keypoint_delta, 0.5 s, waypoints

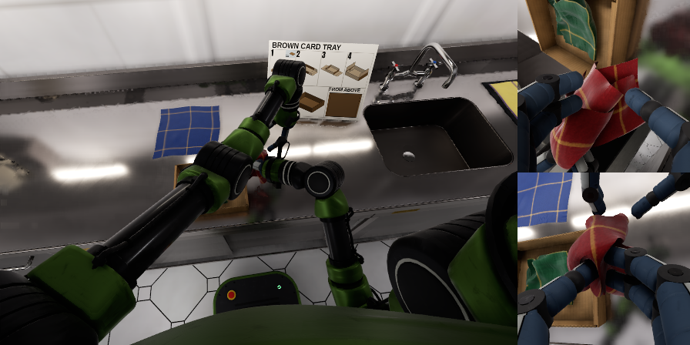R 16 607 369, -27 72 63, 96 24 15, 1, tips 0 -11 145, 12 8 146, -12 6 146. L 19 641 458, -54 73 -42, 79 61 6, 36, tips 0 28 146, 12 -26 146, -12 -26 147. Base. Camera 813, 0 88 48, 100 0 0

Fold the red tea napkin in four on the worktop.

R500500500504501500495499499t500510496i500494497m500493497 L504507498503503501496498501t500500499i500500500m500500500 B500500500
